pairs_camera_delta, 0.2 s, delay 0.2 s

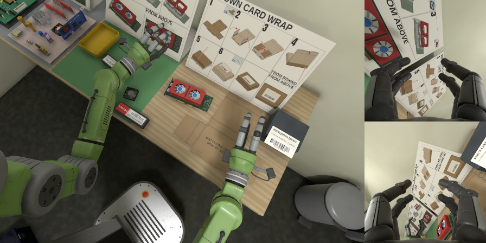R 211 8 582, 38 -88 27, 26 38 89, 55, tips 18 -36 146, 18 36 147, -18 36 147, -18 -36 147. L -66 -304 708, 71 -67 19, 15 -12 -98, 62, tips 18 39 146, 18 -39 146, -18 -39 146, -18 39 146. Base. Camera 717, 2 -35 -94

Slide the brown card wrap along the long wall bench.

R: position x=-14 y=-10 z=+13 rotation rx=-13.0 ry=+14.4 rz=-24.5 grip=+1 thumb thumb_x=+0 thumb_y=+0 thumb_z=+0 index index_x=+0 index_y=+0 index_z=+0 middle middle_x=+0 middle_y=+0 middle_z=+0 ring ring_x=+0 ring_y=+0 ring_z=+0 | L: position x=-37 y=+1 z=+16 rotation rx=+18.7 ry=-14.0 rz=+24.8 grip=+1 thumb thumb_x=+0 thumb_y=+0 thumb_z=+0 index index_x=+0 index_y=+0 index_z=+0 middle middle_x=+0 middle_y=+0 middle_z=+0 ring ring_x=+0 ring_y=+0 ring_z=+0
